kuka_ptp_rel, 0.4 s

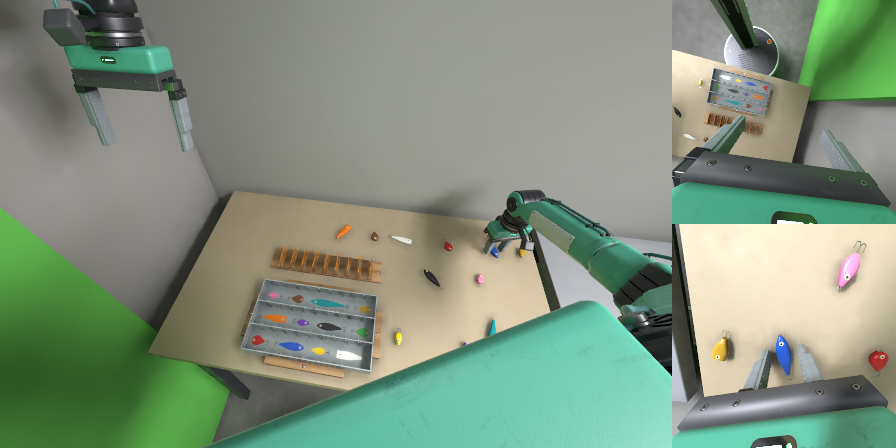R joints 16 56 -26 59 64 -69 -4, 484 -678 857, 0 0 -100, 17 99 0, 39. L joints 132 15 -131 83 140 -89 22, 583 115 1380, -24 14 -96, 41 91 3, 110. Torso joints 863. Base. Head -19 50. Camera 128 -28 1648, 60 -21 -77, -32 -95 0

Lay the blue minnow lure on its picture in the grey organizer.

R: PTP_REL {A1 -0.04, A2 -0.18, A3 -0.03, A4 -0.30, A5 -0.05, A6 0.23, A7 -0.17}
